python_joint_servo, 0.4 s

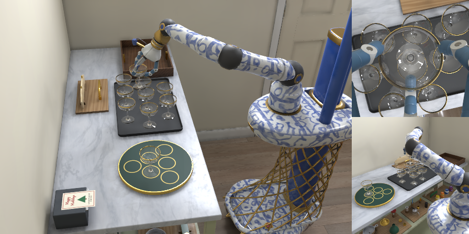R joints -14 65 -85 78 87 69 71, 662 -278 230, 48 -17 -86, -69 -69 -24, 71, tips 0 -48 146, 43 26 147, -28 17 146. Torso joints 586. Camera 923 1262 1135, -22 -77 -60, -96 26 1
arm.servo_j([-0.243, 1.138, -1.492, 1.358, 1.514, 1.210, 1.247])
arm.gripper.move(0.071)
arm.move_thumb(0.000, -0.048, 0.146)
arm.move_index(0.043, 0.026, 0.147)
arm.move_middle(-0.028, 0.017, 0.146)
torso.move(0.586)

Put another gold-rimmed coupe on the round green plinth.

arm.servo_j([-0.421, 1.136, -1.501, 1.391, 1.516, 1.210, 1.249])
arm.gripper.move(0.056)
arm.move_thumb(0.000, -0.039, 0.145)
arm.move_index(0.030, 0.015, 0.145)
arm.move_middle(-0.018, 0.012, 0.143)
torso.move(0.587)
